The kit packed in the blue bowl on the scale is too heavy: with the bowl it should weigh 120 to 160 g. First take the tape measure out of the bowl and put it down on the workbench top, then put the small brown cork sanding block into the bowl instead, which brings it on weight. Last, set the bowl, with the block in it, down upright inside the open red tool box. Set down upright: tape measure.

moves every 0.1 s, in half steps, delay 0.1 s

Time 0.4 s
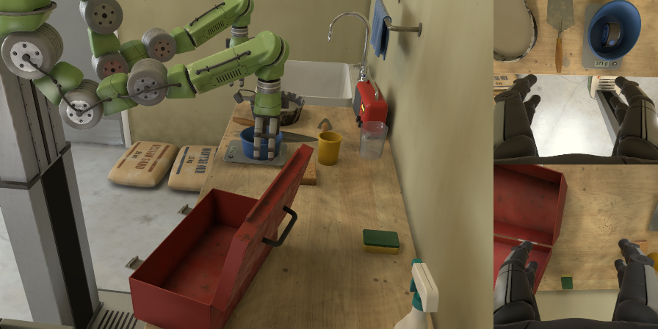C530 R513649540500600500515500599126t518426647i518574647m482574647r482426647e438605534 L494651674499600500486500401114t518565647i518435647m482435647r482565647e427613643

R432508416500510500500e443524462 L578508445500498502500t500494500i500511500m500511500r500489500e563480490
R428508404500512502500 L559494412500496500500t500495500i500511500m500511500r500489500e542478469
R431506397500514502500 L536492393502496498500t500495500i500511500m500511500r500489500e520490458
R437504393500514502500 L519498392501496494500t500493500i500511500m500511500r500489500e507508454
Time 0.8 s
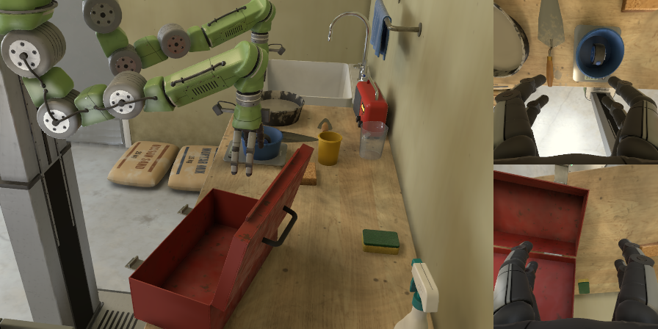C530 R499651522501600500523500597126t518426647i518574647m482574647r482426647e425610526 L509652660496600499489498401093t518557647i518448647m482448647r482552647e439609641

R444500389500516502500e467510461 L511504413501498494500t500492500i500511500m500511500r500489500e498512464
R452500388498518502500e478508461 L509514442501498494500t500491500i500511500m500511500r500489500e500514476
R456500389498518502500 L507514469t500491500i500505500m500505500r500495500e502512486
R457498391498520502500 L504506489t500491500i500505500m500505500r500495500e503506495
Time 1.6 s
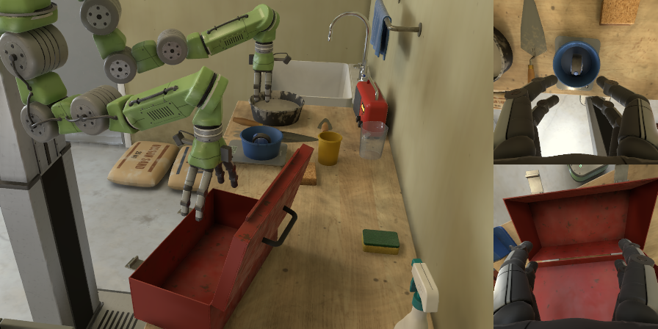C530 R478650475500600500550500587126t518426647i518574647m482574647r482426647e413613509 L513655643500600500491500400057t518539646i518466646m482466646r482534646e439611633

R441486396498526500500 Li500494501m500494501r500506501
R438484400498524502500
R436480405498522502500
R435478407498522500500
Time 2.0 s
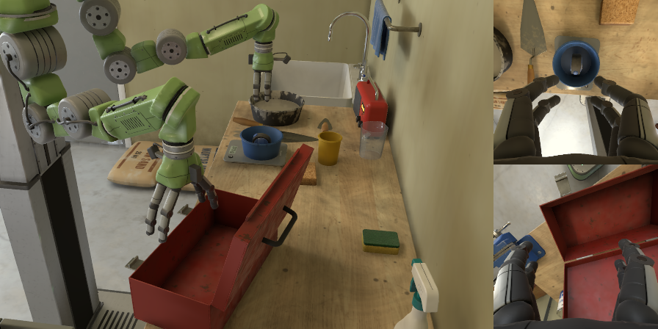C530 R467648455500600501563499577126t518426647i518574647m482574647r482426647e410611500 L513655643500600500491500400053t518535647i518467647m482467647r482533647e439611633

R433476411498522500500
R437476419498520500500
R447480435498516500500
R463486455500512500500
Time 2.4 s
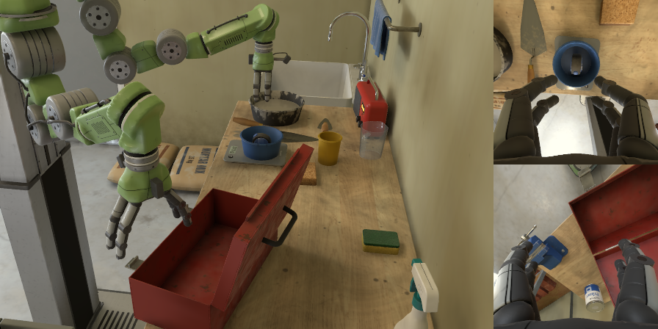C530 R452643433500600500576500565126t518426647i518574647m482574647r482426647e406606491 L513655643500600500491500400055t518536647i518464647m482464647r482536647e439611633

R478490475
R491496491498502500500
hold
hold
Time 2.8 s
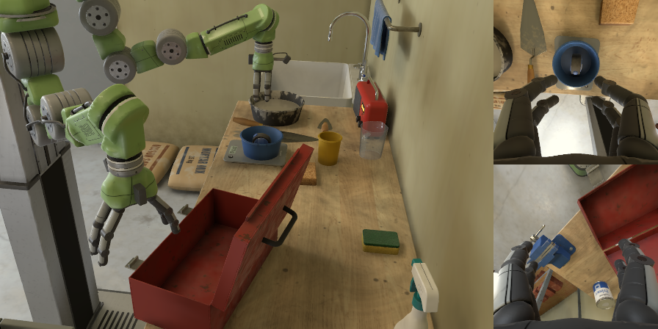C530 R449642428500600500579500562126t518426647i518574647m482574647r482426647e405605487 L513654643500600500491500400055t518536647i518464647m482464647r482536647e439611633

hold
hold
R496498503
R495496505 L494498503
hold
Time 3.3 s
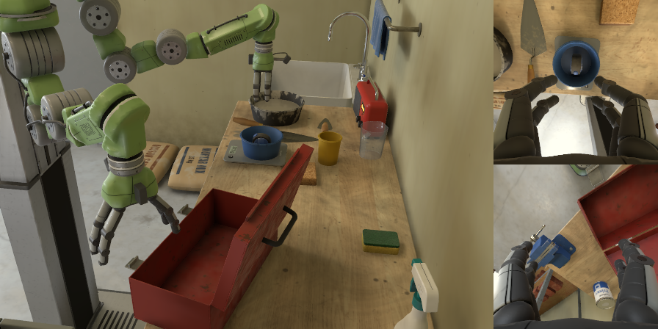C530 R449642428500600500579500562126t518426647i518574647m482574647r482426647e405605487 L513655643500600500491500400055t518536647i518464647m482464647r482536647e439611633

hold
R498498502
hold
R498500500 L498500500
R498508502 L498510500
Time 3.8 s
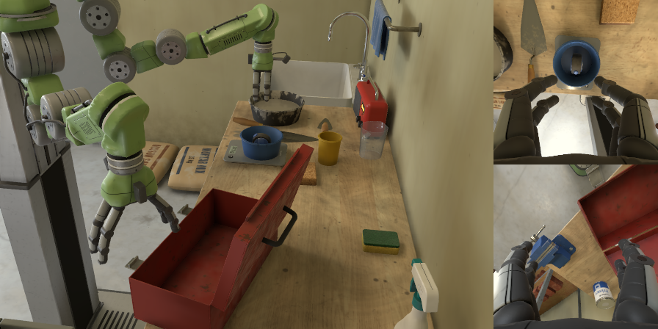C530 R448641429500600500579500562126t518426647i518574647m482574647r482426647e405605487 L513654643500600500491500400055t518536647i518464647m482464647r482536647e438611633

R496522503e502520500 L496524503e504528499
R496538503e502536500 L496540503e504544499
R498550502e502550500 L498550502e502550500
R500554502e504554499 L498554500e502550500
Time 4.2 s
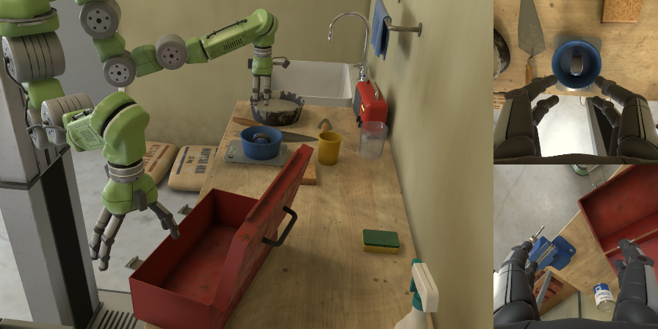C530 R448645429500600500579500562126t518426647i518574647m482574647r482426647e404609487 L512658643500600500491500400055t518536647i518464647m482464647r482536647e438617633

R498548502e502550500 L498548500e502548500
R496542503e502544500 L498544500e504546499
R496540501e502542498 L496540503e504544499
R496538501e504540497 L496538503e502542500
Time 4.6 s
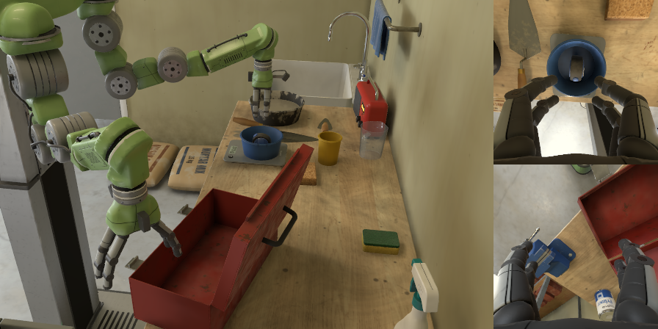C530 R449656429500600500579500562126t518426647i518574647m482574647r482426647e404620487 L513670643500600500491500400055t518536647i518464647m482464647r482536647e438627633

R498526502e504532497 L498528502e504534501
R498512502e504518497 L498514502e506518501
hold
hold
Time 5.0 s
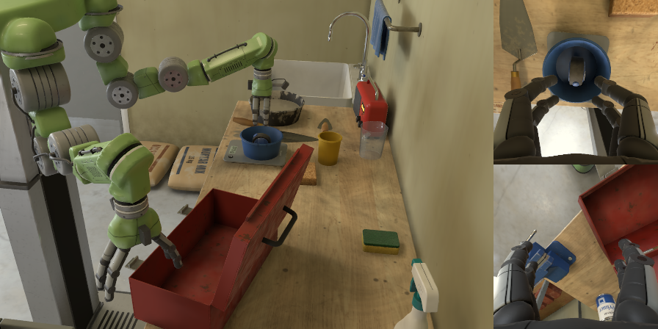C530 R448664429500600500579500562126t518426647i518574647m482574647r482426647e404627487 L513677643500600500491500400055t518536647i518464647m482464647r482536647e439634633

hold
hold
L498516500500502500500t500498500i500502500m500502500r500498500
L500534498500506500500t500496499i500506499m500506499r500494499
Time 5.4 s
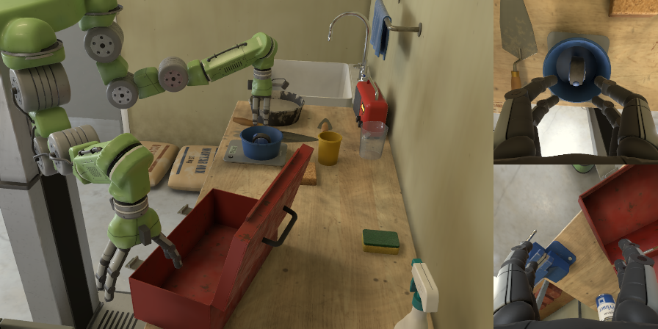C530 R448664429500600500579500562126t518426647i518574647m482574647r482426647e404627487 L513677643500600500491500400055t518536647i518464647m482464647r482536647e439634633

L500552498500510500500t500485497i500521495m500521495r500479495
L498562498500510500500t500497500i500503500m500503500r500497500
L498564500t500502501i500497501m500497501r500503501
L498558500500502498500t500501501i500498502m500498502r500502502
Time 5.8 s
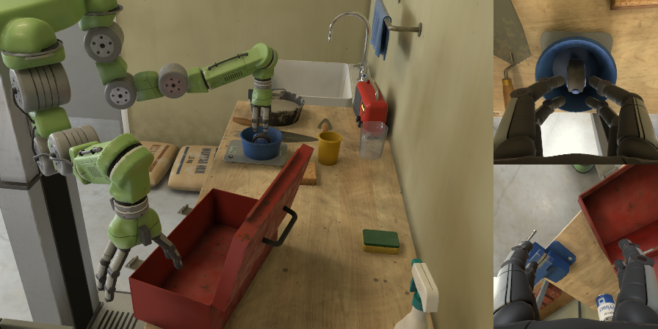C530 R448664429500600500579500562126t518426647i518574647m482574647r482426647e404627487 L513687643500600500485500401033t518526645i518477644m482477644r482523644e438641633

L498546502t500496501i500503501m500503501r500497501
L496534503t500495500
L496518501t500495500i500505500m500505500r500495500
Lt500495500i500505500m500505500r500495500
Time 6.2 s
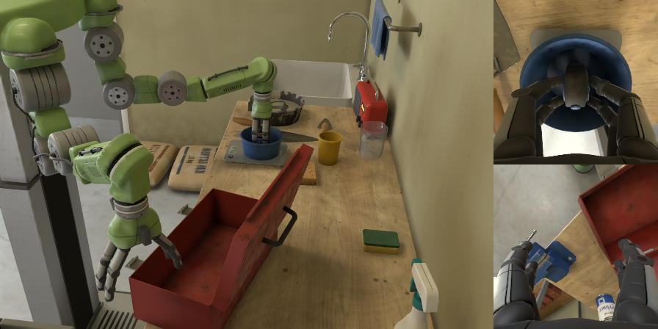C530 R448664429500600500579500562126t518426647i518574647m482574647r482426647e404627487 L513698643500600500484500401035t518526647i518475647m482475647r482525647e437647632

Lt500495500i500505500m500505500r500495500
Lt500495500i500500499m500501500r500499500
Lt500494498i500510497m500510497r500490497
Lt500482492i500528488m500527488r500473488
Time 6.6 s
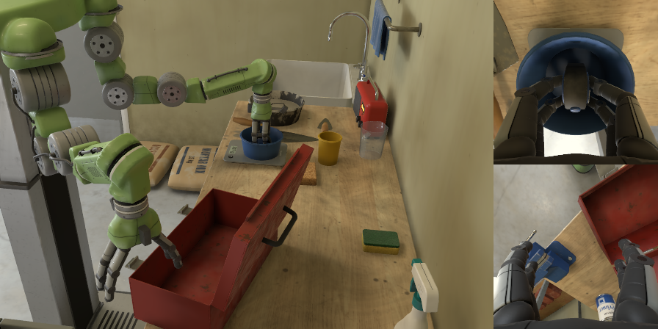C530 R448664429500600500579500562126t518426647i518574647m482574647r482426647e404627487 L513698643500600500484500401029t518522647i518477647m482477647r482523647e437647632

L498496502t500472485i500542477m500542476r500459477
L498476502t500469484i500545474m500544474r500457474
L498450502t500470484i500544474
Re502502500 L498424498r500458475e512462500
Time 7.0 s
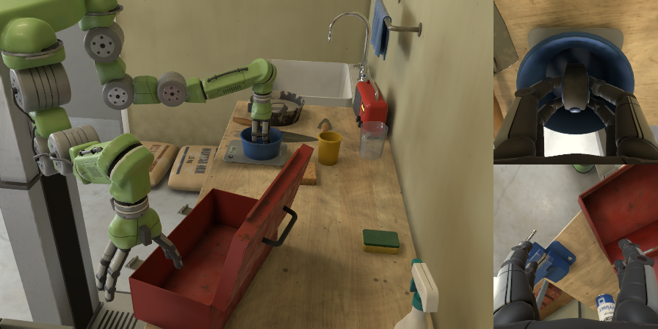C530 R449664429500600500579500562126t518426647i518574647m482574647r482426647e404627487 L513697643500600500484500401025t518520646i518478646m482479646r482520646e437646632

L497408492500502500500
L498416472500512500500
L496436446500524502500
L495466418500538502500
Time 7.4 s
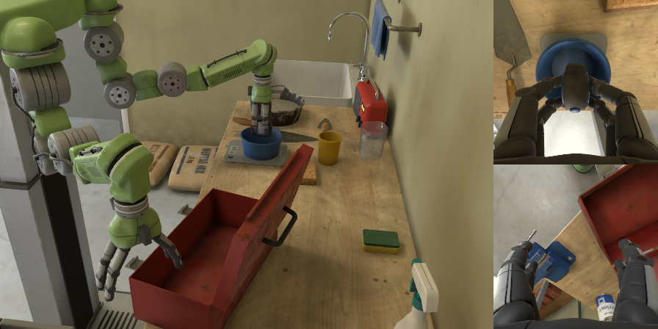C530 R448664429500600500579500562126t518426647i518574647m482574647r482426647e404627487 L513682641501600500483500402025t518519646i518478646m482479646r482520646e438637631

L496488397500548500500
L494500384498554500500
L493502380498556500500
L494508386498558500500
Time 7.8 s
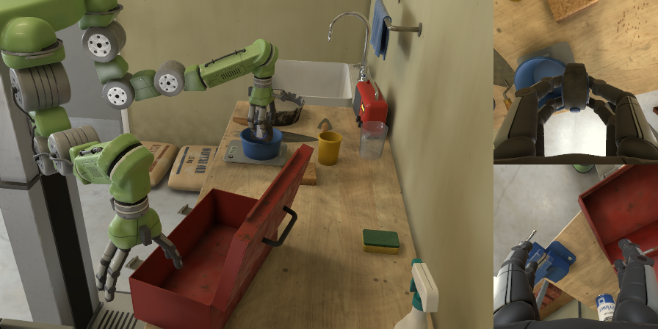C530 R449664429500600500579500562126t518426647i518574647m482574647r482426647e404627487 L512676619500600501450500414025t518520646i518478646m482479646r482520646e438635623

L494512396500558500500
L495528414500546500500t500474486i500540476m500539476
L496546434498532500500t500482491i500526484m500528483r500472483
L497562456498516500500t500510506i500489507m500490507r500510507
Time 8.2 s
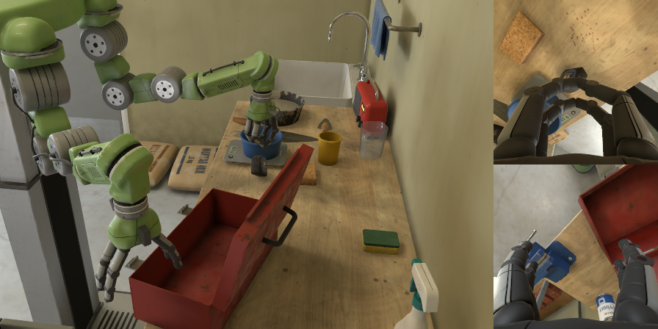C530 R448664428500600500579500562126t518426647i518574647m482574647r482426647e404627487 L511680596500600501420501440000t518506640i518496639m482495640r482505640e439637613

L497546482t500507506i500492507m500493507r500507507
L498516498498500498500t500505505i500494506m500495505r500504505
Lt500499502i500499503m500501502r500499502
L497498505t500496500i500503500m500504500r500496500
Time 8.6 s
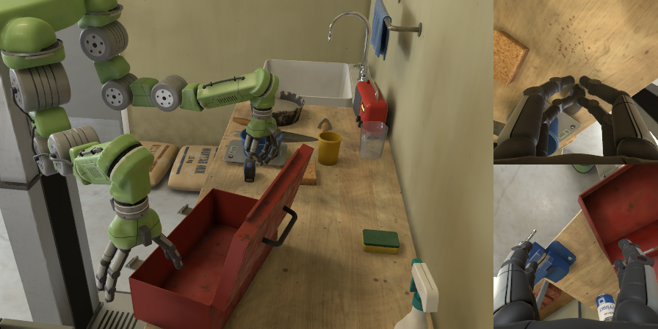C530 R449664429500600500579500562126t518426647i518574647m482574647r482426647e404627487 L511689590500600500415500447007t518513646i518489646m482489646r482511646e438642611

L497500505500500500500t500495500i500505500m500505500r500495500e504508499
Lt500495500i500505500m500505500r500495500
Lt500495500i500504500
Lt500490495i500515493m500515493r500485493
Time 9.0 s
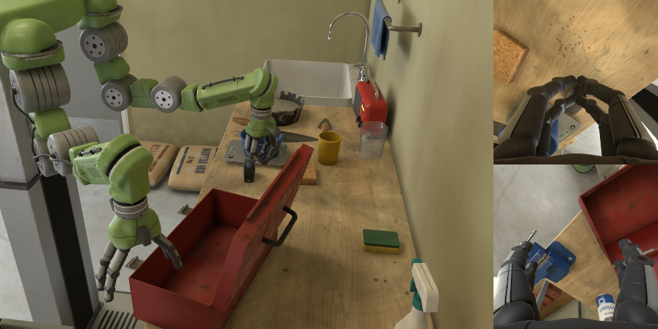C530 R448664429500600500579500562126t518426647i518574647m482574647r482426647e404627487 L511689590500600500415500447000t518508647i518493647m482493647r482507647e439643611

Lt500480488i500529482m500530482r500470482
L495498507500504500500t500484491i500524486m500525486r500475486
L491498518500518500500t500499497i500507494m500508494r500492494
L485498531500534500500t500520501i500482500m500482500r500517500
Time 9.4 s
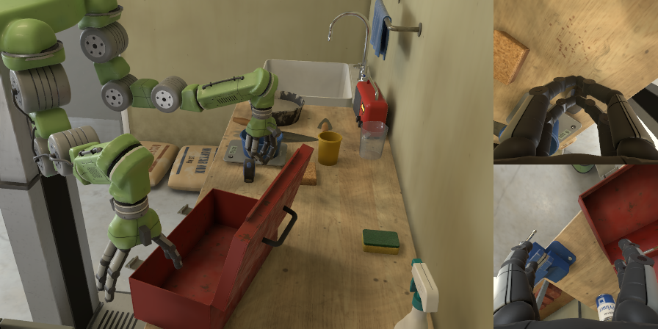C530 R448664429500600500579500562126t518426647i518574647m482574647r482426647e404627487 L511689590500600500415500448000t518505646i518495646m482495646r482505647e438643611

L480500540500546500500t500526501i500468501m500468500r500531500
L477500546500554500500t500528501m500469501r500531501
L475500548500556500500r500520500
L477498546500552500500m500492500
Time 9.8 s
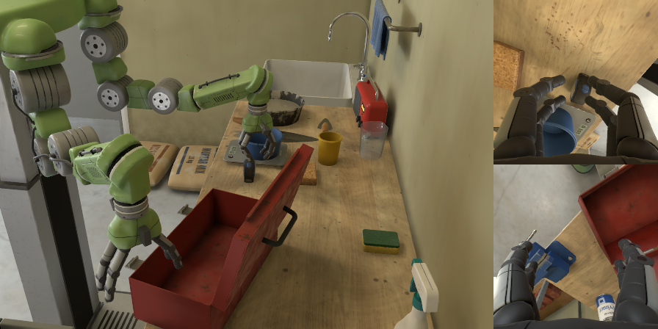C530 R448664429500600500579500562126t518426647i518574647m482574647r482426647e404627487 L508689598500600500403501477043t518530647i518471647m482471647r482529647e434646615

L482500537500542502500t500502500m500498500
L488500526500530502500i500499500
L494500513500516502500
L497498505t500499500i500501500m500501500r500499500
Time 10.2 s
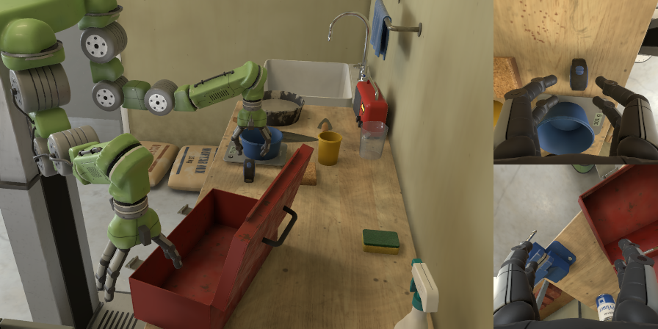C530 R448664429500600500579500562126t518426647i518574647m482574647r482426647e405627487 L504689605500600500400500509058t518537646i518464647m482463647r482537646e431649618

hold
hold
Re502502500 L494518501500502500500t500497500i500504500m500504500r500496500e492498501
L492536499t500496500i500506499m500506499r500494500
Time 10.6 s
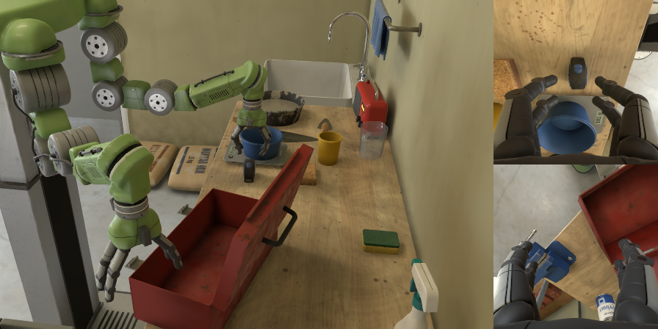C530 R448664429500600500579500562126t518426647i518574647m482574647r482426647e405627487 L504689606500600500401500512056t518536646i518464647m482464647r482536646e431649618

L490552500500502498500t500485497i500522495m500521495r500479496
L494556499500502498500t500497500i500504500m500503500r500497500
L496550501t500496501i500503501m500503501r500496501
L498538502t500498502i500496502m500500502r500503502
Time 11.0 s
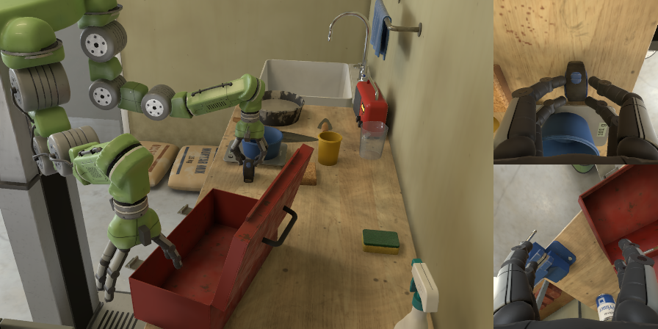C530 R448664429500600500579500562126t518426647i518574647m482574647r482426647e405627487 L502700605500600500401500513036t518527645i518476645m482475645r482525645e428653618

L498522502r500501501
Lt500495500m500504500
Lt500494500m500504500
Lt500494500m500504500
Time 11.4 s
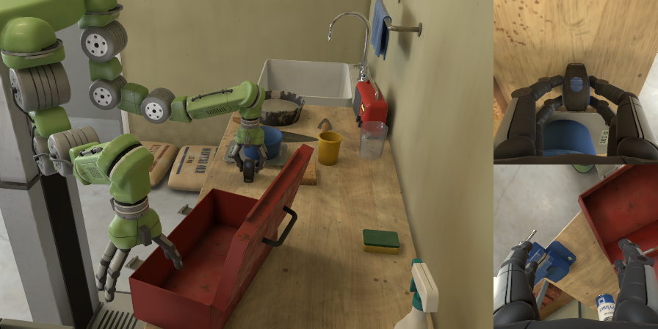C530 R448664429500600500579500562126t518426647i518574647m482574647r482426647e405627487 L502704605500600500401500513034t518524647i518474646m482477646r482527647e427656619

Lt500499500m500504500
Lt500490496i500515496m500514495r500484495
Lt500479490i500532487m500530486r500468487
Lt500468483i500544476m500542475r500456476
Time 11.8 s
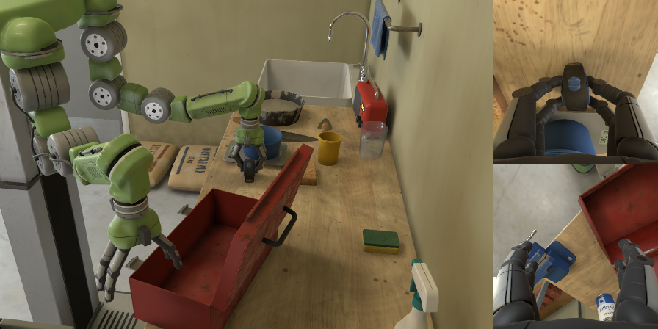C530 R448664429500600500579500562126t518426647i518574647m482574647r482426647e405627487 L502704605500600500401500513029t519520647i518475646m482480646r482525646e427656619

Lt500469483i500542477m500541475
L498496502r500459477
Lt500470484r500460478
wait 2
L498480502
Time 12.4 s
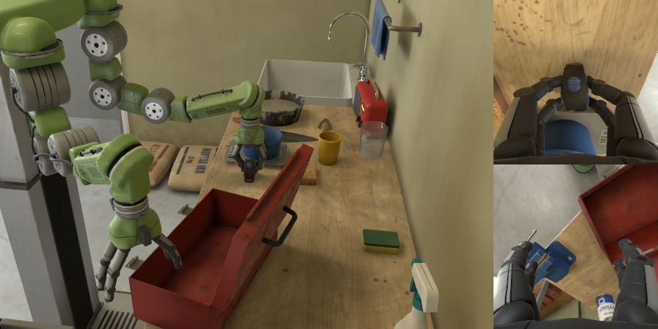C530 R448664429500600500579500562126t518426647i518574647m482574647r482426647e405627487 L502704605500600500401500513025t519518646i518477646m482481646r482522645e427656619

L499464496
L504460473
L506468450
L510480434
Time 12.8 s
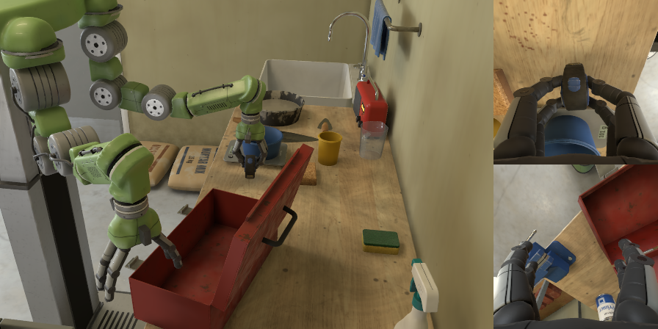C530 R448664429500600500579500562126t518426647i518574647m482574647r482426647e405627487 L503699603500600500401500513025t519518646i518477646m482481646r482522645e429653618

L511496431
L507512452
L501522480
L497514496
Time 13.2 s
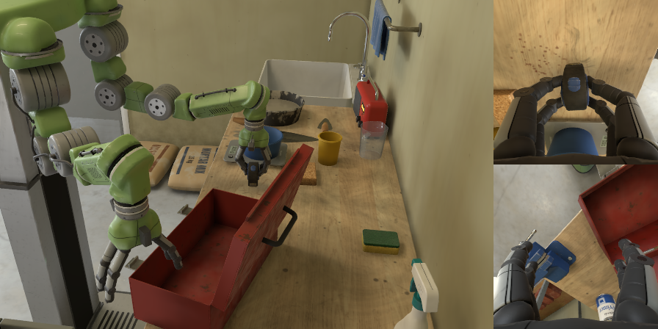C530 R449664428500600500579500562126t518426647i518574647m482574647r482426647e405627487 L505699589500600501401500513025t519518646i518477646m482481646r482522645e433650612

L498502502
hold
hold
L498506502
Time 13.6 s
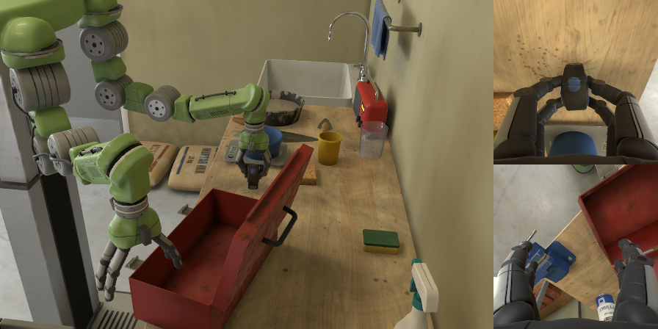C530 R448664429500600500579500562126t518426647i518574647m482574647r482426647e404627487 L505700589500600500401500513025t519518646i518477646m482481646r482522645e432651612

L498512502e504514499
L496514503
L496514503t500477489i500533484m500533483r500468485
Lt500492497i500512496m500512496r500488496
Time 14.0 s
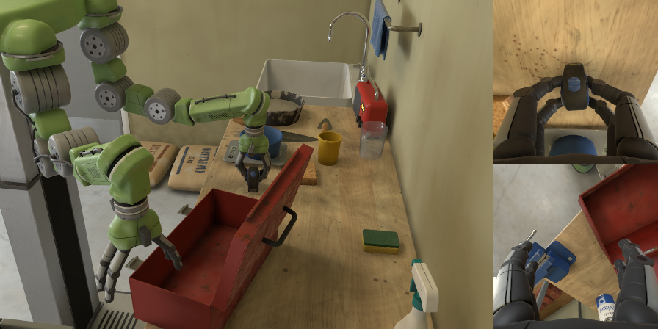C530 R448664428500600500579500562126t518426647i518574647m482574647r482426647e405628487 L505703588500600500401500513025t519518646i518477646m482481646r482522646e432653612

Lt500501500i500500501m500500501r500500501
L498498502t500501500i500499500m500499500r500501500
Lt500501500i500499500m500499500r500501500
Lt500501499i500498499m500498499r500501499
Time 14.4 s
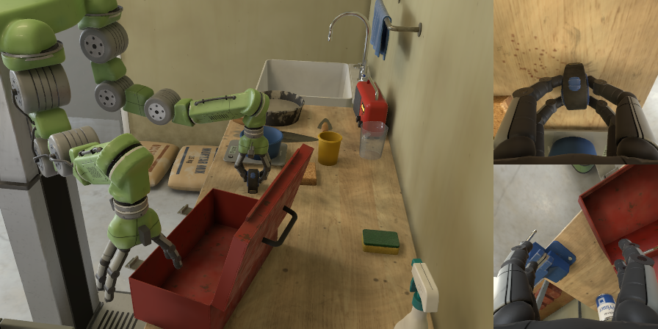C530 R448664429500600500579500562126t518426647i518574647m482574647r482426647e405627487 L505704588500600500401500513030t519521646i518475646m482479646r482525646e432654612

Lt500506500i500495500m500494500r500505500
Lt500513500i500489500m500488500r500512500
Li500492501r500510501
Lt500507500i500496500r500505500
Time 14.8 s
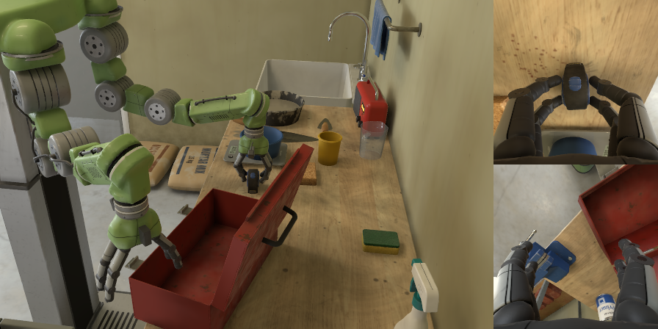C530 R448664429500600500579500562126t518426647i518574647m482574647r482426647e405627487 L505704589500600500401500513046t519530646i518468646m482471646r482532646e432654612

Li500499500
Lr500499500
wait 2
L498478502t500506500i500494500m500494500r500506500
L498454502t500512500i500488500m500488500r500512500
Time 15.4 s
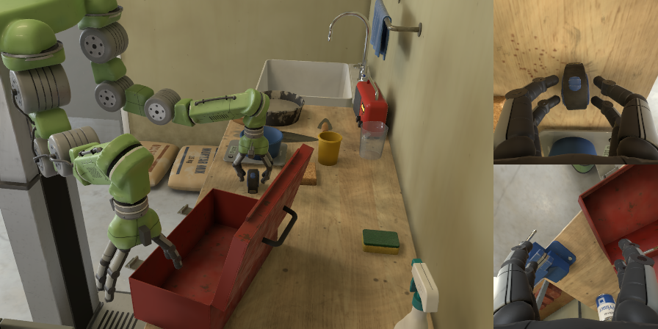C530 R448664429500600500579500562126t518426647i518574647m482574647r482426647e405627487 L505704589500600500401500513052t519534646i518466646m482466646r482534647e432654612

L501432504t500513500i500487500m500487500r500513500
L507424507
L540438520497498496500m500495500
L574464533497496492500
